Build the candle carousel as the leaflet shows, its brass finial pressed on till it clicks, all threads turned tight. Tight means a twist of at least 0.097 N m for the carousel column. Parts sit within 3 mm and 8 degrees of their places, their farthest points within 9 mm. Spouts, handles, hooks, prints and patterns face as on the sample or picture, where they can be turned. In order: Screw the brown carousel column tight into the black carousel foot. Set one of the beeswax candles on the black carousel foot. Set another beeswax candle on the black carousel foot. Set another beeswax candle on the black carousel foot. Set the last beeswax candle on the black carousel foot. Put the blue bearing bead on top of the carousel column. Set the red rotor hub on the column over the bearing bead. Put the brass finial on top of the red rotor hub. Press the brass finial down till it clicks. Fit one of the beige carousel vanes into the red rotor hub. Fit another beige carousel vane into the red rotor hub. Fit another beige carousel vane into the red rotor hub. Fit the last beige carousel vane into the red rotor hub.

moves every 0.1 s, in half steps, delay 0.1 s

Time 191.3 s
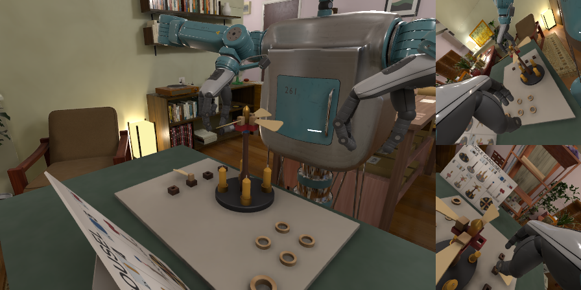C520 R495550408501600497427498431018t515524624i515571626m507543574e462492481 L560536345500600500592500462036t515479624i524428625m507428625e652496340

R448588515e491548537
R453586512e494548530
R458580509e495542525
R467560505
R479540504
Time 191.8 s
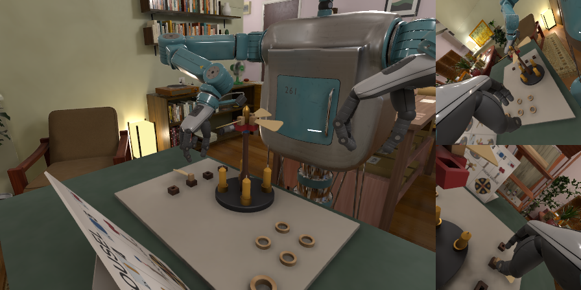C520 R482572411501600497427498432018t515524624i515571626m507543574e460503488 L560536345500600500592500462036t515479624i524428625m507428625e652496340

R489524502
R493516500
R494508499
R497506499
hold
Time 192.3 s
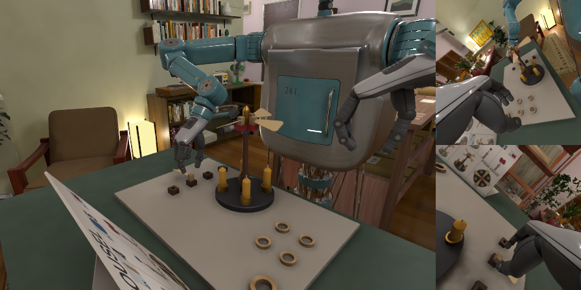C520 R480577412501600496427498432018t515524624i515571626m507543574e460505489 L560536345500600500592500462036t515479624i524428625m507428625e652496340

hold
hold
R500510500500502500500
R500520500
R500522500
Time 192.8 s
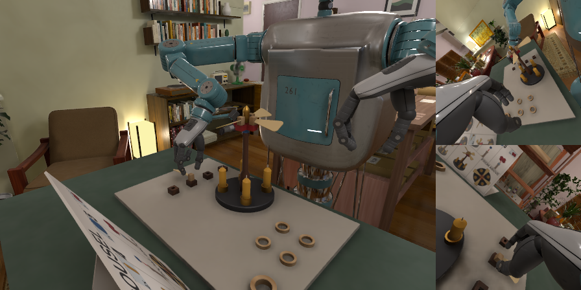C520 R480580412501600496426498433018t515524624i515571626m507543574e461507489 L560536345500600500592500462036t515479624i524428625m507428625e652496340

R500520500
R500516500
R500510500
hold
R502504499
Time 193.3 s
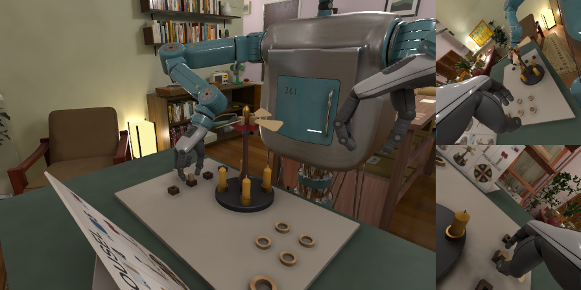C520 R480583412501600496426498433018t515524624i515571626m507543574e461509488 L560536345500600500592500462036t515479624i524428625m507428625e652496340

hold
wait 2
Rt500503500i500496500
hold
Rt500503500i500496500
Rt500503500i500496500
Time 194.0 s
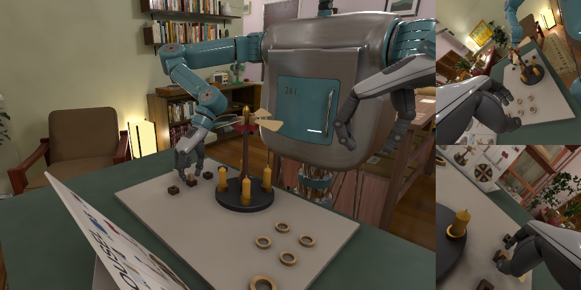C520 R480584411501600496426498433014t515526624i515568626m507543574e461509488 L560536345500600500592500462036t515479624i524428625m507428625e652496340

Ri500496500
Rt500503500i500496500
Ri500496500
Rt500503500i500496500
Rt500503500i500496500
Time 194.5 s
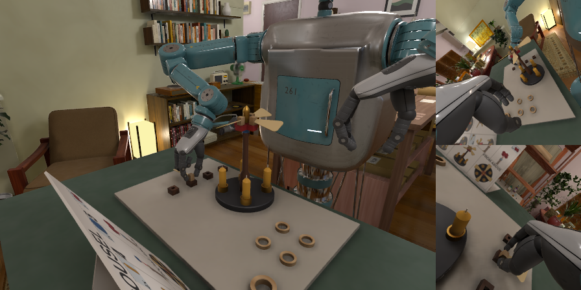C520 R480584411501600496426498433008t515530624i515562626m507543574e461509488 L560536345500600500592500462036t515479624i524428625m507428625e652496340

Rt500503500i501495500
Rt500503500i501495500
Rt500503501i500498500
Rt500502500i500496499
Rt500506498i501491497m500500498
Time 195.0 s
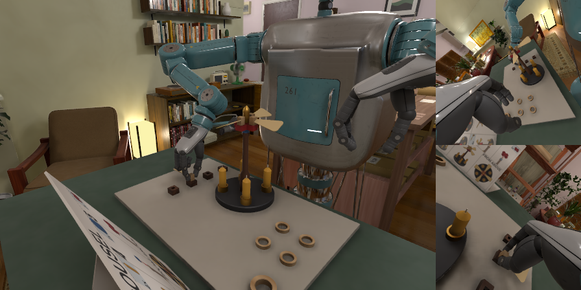C520 R480584411501600496426498433003t515533625i516559626m507543574e461509488 L560536345500600500592500462036t515479624i524428625m507428625e652496340

Rt501511496i503486495m500500497
Rt501512496m500500497
R501490502t501513496i502485495m500500497e498488501
R501472502m500500497e498478504
R502446499m500500497e497466507
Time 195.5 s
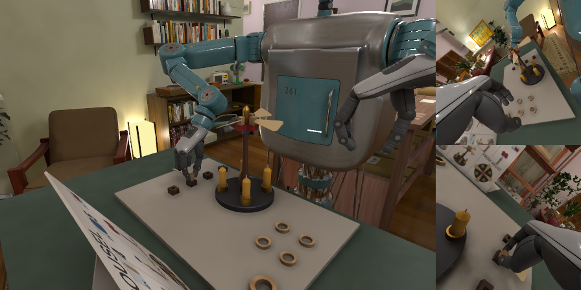C520 R480582412501600496426498432001t515534624i516557626m507544570e461507488 L560536345500600500592500462036t515479624i524428625m507428625e652496340

R507420496m500500497e496454505
R516402492e497444499
R528396489m500500497e501442490
R539398484e507442474
R550404481m500500497e512442461
